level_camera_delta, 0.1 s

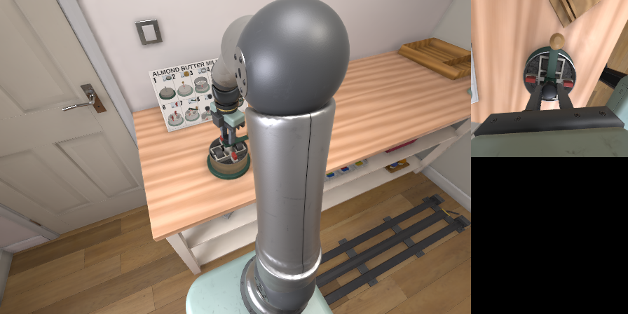R -25 494 494, 0 100 0, 65 0 -76, 29. Camera 628, 0 77 64, 100 0 0

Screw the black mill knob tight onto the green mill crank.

R499500499500554500490
